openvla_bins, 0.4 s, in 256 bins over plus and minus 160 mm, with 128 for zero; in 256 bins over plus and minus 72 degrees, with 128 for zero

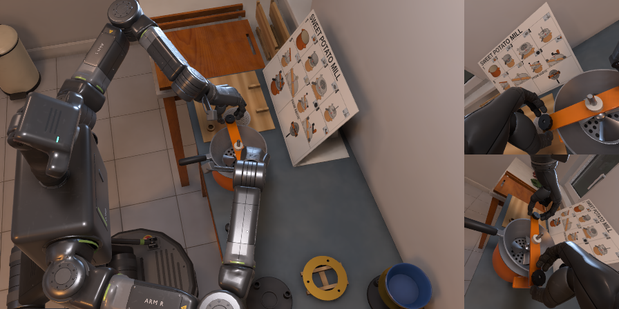R 42 51 1171, 0 48 88, 17 -86 48, 34, tips 15 22 124, 24 71 125, 6 71 125, -10 41 66, -21 40 59. L -7 -112 1270, 3 51 86, -90 38 -20, 34, tips 15 -22 124, 24 -71 125, 7 -71 125, -10 -41 66, -22 -39 59. Base. Camera 1182, 1 -51 -86

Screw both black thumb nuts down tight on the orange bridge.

129 129 128 128 128 128 90 128 128 128 128 128 128 128 128 128 128 128 128 128 127 129 129 129 128 128 128 128 90 128 128 128 128 128 128 128 128 128 128 128 128 128 128 128 128 128 128
